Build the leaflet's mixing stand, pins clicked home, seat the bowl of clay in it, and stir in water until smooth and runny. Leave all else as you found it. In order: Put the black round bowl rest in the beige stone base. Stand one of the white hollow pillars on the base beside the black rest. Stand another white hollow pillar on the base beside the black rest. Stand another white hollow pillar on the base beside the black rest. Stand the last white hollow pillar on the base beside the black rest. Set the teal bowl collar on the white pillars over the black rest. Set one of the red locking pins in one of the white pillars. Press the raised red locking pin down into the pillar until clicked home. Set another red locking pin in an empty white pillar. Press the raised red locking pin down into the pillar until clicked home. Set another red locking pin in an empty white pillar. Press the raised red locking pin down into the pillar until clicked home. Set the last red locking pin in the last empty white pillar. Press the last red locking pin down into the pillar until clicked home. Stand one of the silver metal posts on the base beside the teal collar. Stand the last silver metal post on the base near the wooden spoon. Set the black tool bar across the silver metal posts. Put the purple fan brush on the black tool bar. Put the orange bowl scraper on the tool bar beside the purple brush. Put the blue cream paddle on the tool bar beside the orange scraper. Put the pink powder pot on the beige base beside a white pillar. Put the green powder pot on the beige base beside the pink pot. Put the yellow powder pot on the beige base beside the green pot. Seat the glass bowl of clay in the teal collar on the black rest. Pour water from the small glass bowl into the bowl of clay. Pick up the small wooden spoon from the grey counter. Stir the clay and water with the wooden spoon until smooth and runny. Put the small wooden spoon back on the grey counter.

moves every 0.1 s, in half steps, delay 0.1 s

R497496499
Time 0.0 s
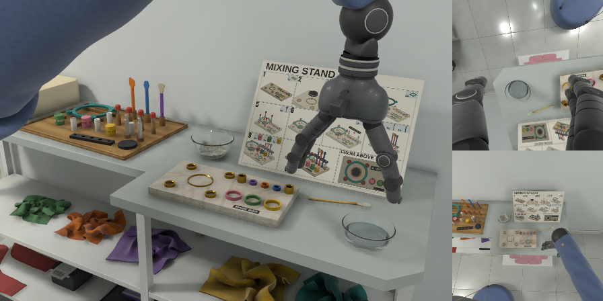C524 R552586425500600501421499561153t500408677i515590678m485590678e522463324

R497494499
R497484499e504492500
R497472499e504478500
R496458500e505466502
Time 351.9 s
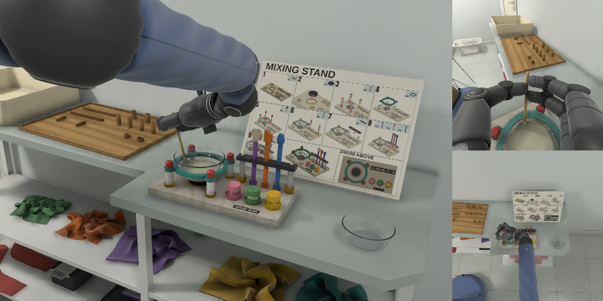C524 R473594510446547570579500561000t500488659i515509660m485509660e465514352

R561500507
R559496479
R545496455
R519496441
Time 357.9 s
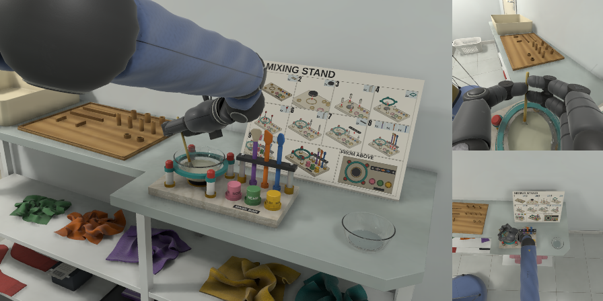C524 R476595504446547570579500561000t500488659i515509660m485509660e464515351

R520498491
R522498499
R518496509e509496520
R512496516e511494524
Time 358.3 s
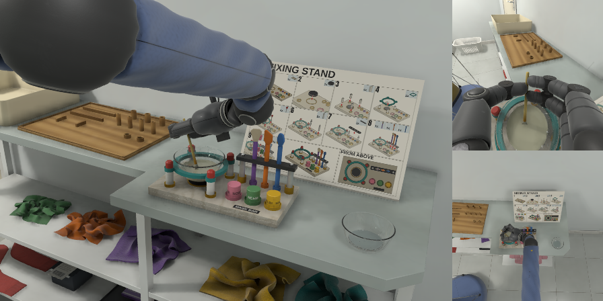C524 R481596503446547570579500561000t500488659i515509660m485509660e465514351

R501496522e510500522
R491498519
R485498516
R482494508
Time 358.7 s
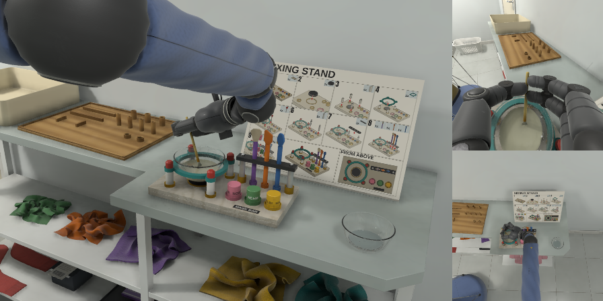C524 R481596506446547570579500561000t500488659i515509660m485509660e466514354

R480496500
R481498493
R486498489
R493498486
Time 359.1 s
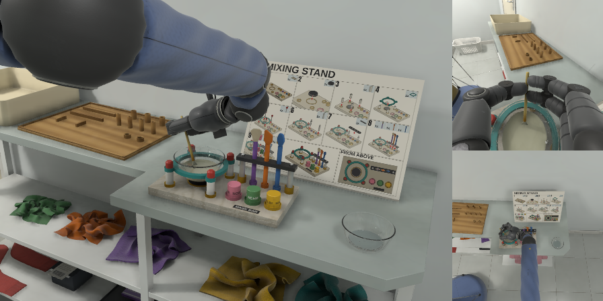C524 R477596506446547570579500561000t500488659i515509660m485509660e465514352

R502492490
R506480499
R507468506
R502460504
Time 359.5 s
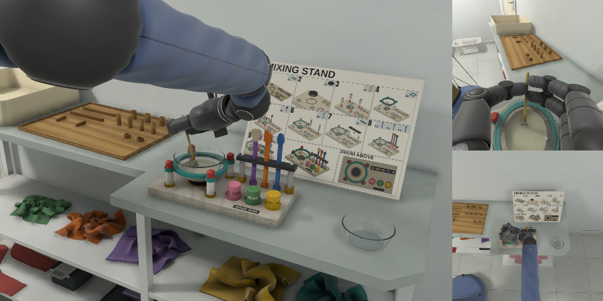C524 R479593505446547570579500561000t500488659i515509660m485509660e465513351

R498458501
R497460499
R497472499
hold
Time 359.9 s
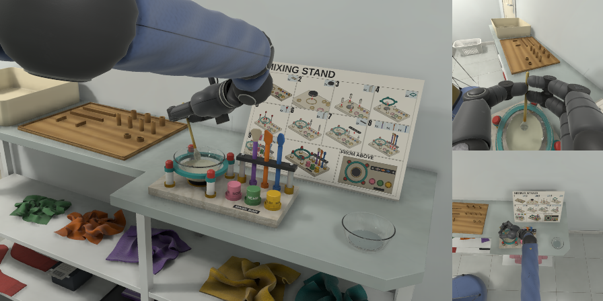C524 R479586505446547570579500561000t500488659i515509660m485509660e464512350

hold
hold
hold
hold
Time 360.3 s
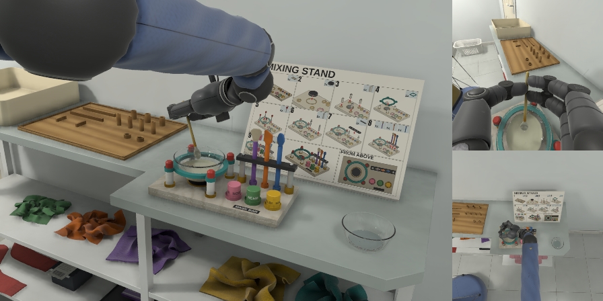C524 R479585505446547570579500561000t500488659i515509660m485509660e464512350

hold
hold
R498478501
R505460497499500498500e502482499
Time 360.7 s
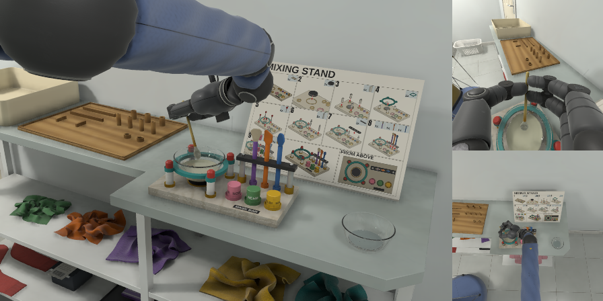C524 R479584505446547570579500561000t500488659i515509660m485509660e464511350

R534458484492494493500
R567470469486486484500
R593482459480480481500
R609486454477478480500e538424599
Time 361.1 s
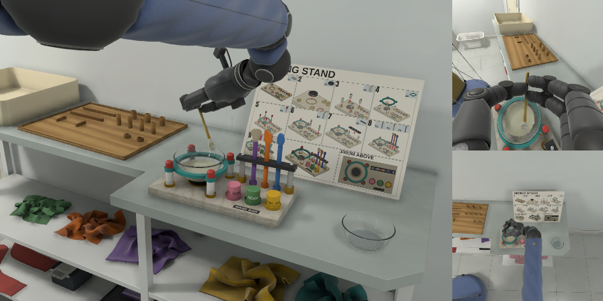C524 R491579499446557562574498567000t500488659i515509660m485509660e467503357

R613488454476476478500
R617492452475476474500
R615494462474474472500
R608508467475474470500e524420670
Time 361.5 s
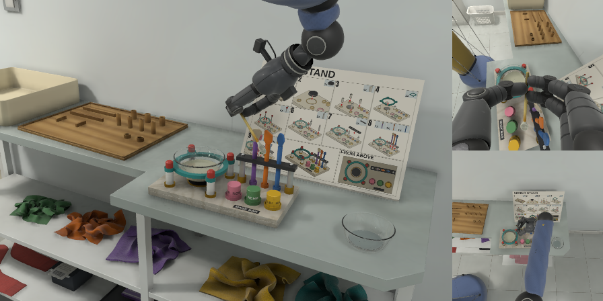C524 R515579489448573544563498578000t500488659i515509660m485509660e474487380

R609516478475472465500e515430674
R607528483473472462500e507452667
R601544490474470459500
R595560491476468458500
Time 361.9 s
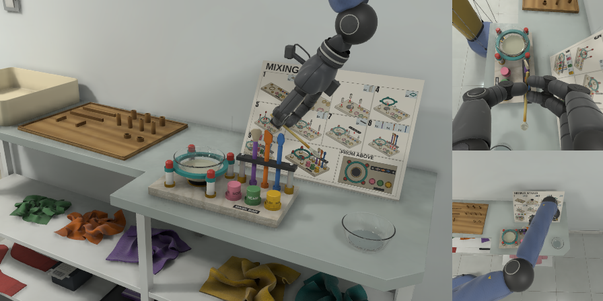C524 R538586485461589522546498589000t500488659i515509660m485509660e476476410

R583580492480468457500e504536580
R570594494483470455500e509562533
R556604492486472456500e512580503
R547604496488472459500e512588492
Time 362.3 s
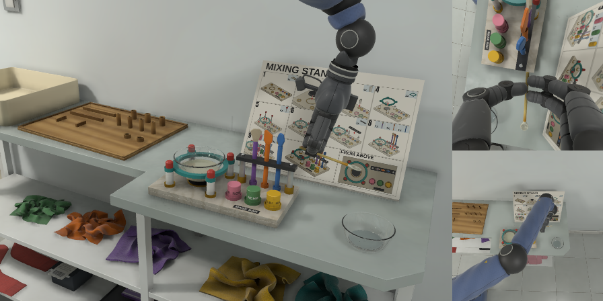C524 R554605483485599505526499597000t500488659i515509660m485509660e477486419

R532598498492480468500e509578496
R515590500496490482500
R504570500498496490500
R498550501e504560509
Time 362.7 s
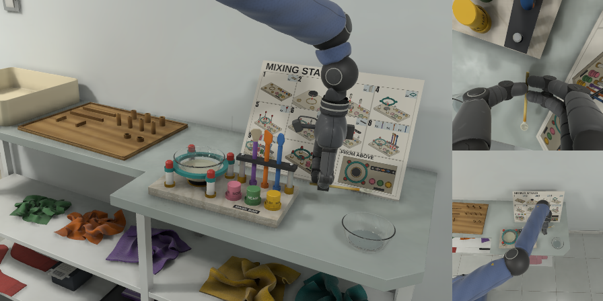C524 R560624483499600500516501599000t500488659i515509660m485509660e479498419

R497524499501500497500
R496510497
hold
R496496500
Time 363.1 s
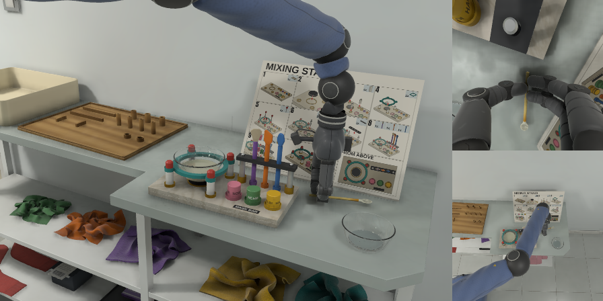C524 R560628483500600500516500599000t500488659i515509660m485509660e479502418

hold
R497502499
R496510500
R496512500
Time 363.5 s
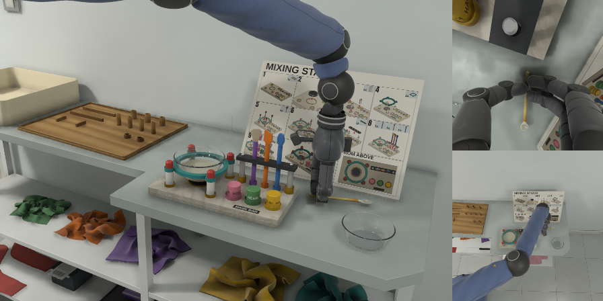C524 R560629483500600500516500599000t500488659i515509660m485509660e479503418

R496508500
R496502500
hold
hold
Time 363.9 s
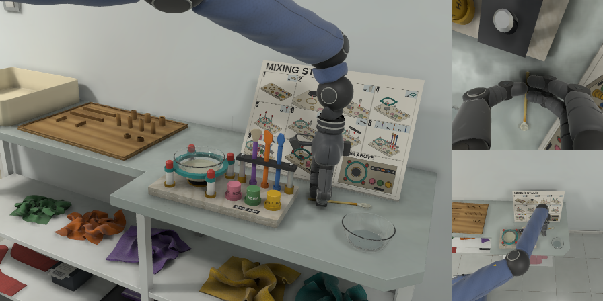C524 R560630483500600500516500599000t500488659i515509660m485509660e479504418

Rt500503498i500496497m500496498
R498492501t500501500i500499500m500499500
R498480501t500499500i500501500m500501500
R496464500t500497500i500503500m500503500
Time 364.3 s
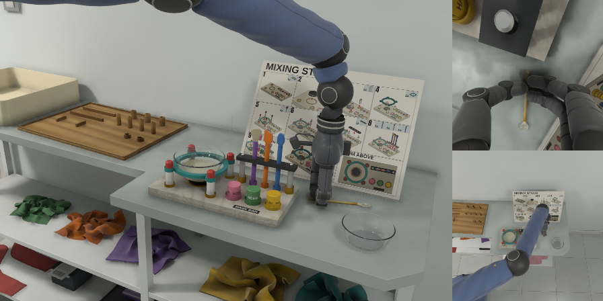C524 R560630483500600500516500599000t500488659i515509660m485509660e479504418

R496446500t500496500i500504500m500504500
R497430499t500493500i500508500m500508500
R496408497t500492500i500510500m500510500
R490392489e497448488
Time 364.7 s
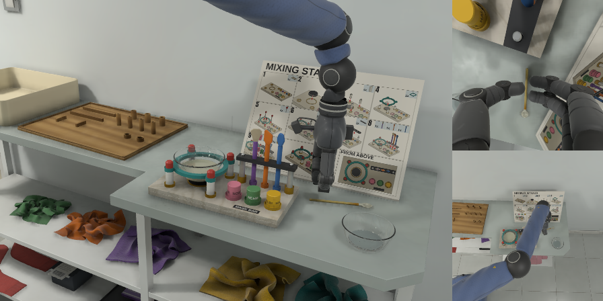C524 R560616482500600500517500599013t500481659i515516660m485516660e479496414

R481386469e495438465
R470392446
R464412433
R464432433
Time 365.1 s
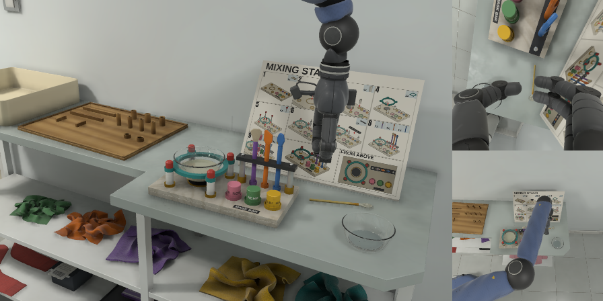C524 R556597475501600500517499599020t500478659i515520660m485521660e477485404

R471454447
R479468465
R489484485
R494492496
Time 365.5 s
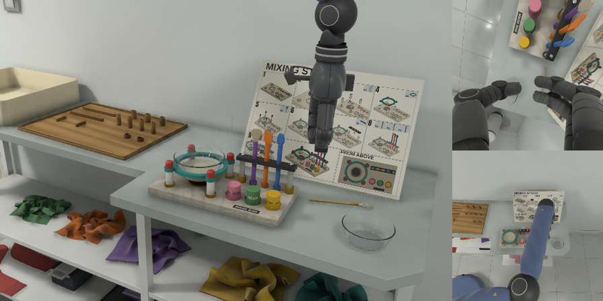C524 R551588465500600500516499599021t500478659i515521660m485521660e475480389

hold
hold
hold
hold
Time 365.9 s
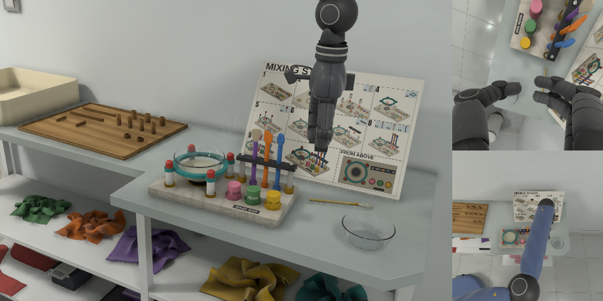C524 R551588465500600500517500599021t500478659i515521660m485521660e475480389

hold
hold
hold
hold
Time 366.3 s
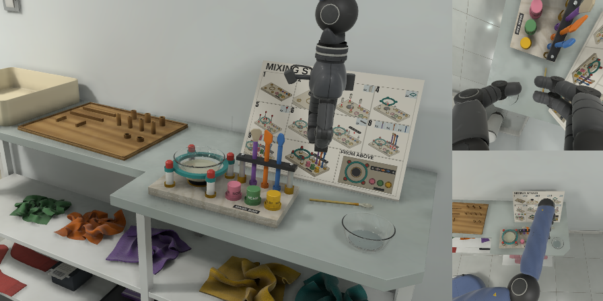C524 R551588465500600500517500599021t500478659i515521660m485521660e475480389

hold
hold
hold
hold
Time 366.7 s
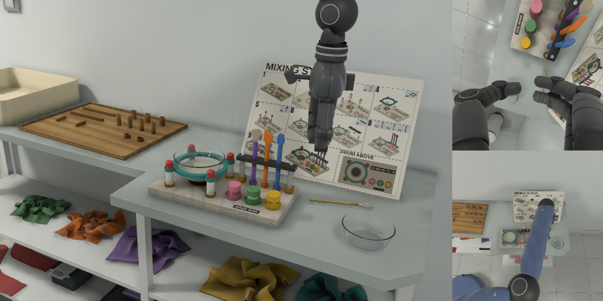C524 R551588465500600500516500599021t500478659i515521660m485521660e475480389

hold
hold
hold
hold
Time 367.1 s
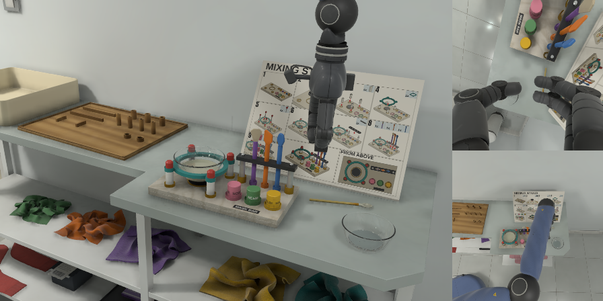C524 R551588465500600500516500599021t500478659i515521660m485521660e475480389

done
